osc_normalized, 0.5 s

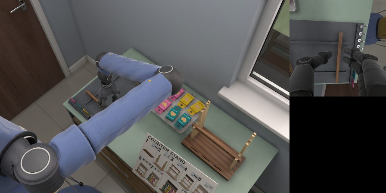R 636 -6 151, -6 0 -100, -97 23 6, 30, tips 0 -27 177, 15 25 178, -15 26 178. Base. Camera 19 -694 1620, 43 31 -85, 52 -85 -4

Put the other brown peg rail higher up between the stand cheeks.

[0.033, 0.479, -0.318, 0.006, -0.004, -0.013, 0.60, 0.000, 0.000, 0.000, 0.000, 0.000, 0.000, 0.000, 0.000, 0.000, 0.000, 0.000, 0.000]
